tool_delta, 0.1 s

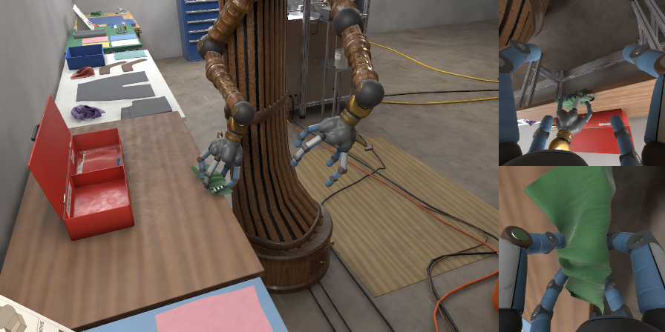R -157 741 1150, -43 89 -15, 83 32 -45, 67, tips 0 -46 178, 40 2 177, 2 41 178, -42 -1 178. L 192 616 1058, -51 86 10, 45 37 -81, 160, tips 0 89 179, 90 0 179, 0 -90 179, -90 0 179. Base. Camera 1599, -2 51 86, 100 3 0

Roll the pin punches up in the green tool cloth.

R500500501500500500501t500500501i500498501m498501501r501501501 L500500500500500500499t500500500i501500499m500500500r500500499 B500500500
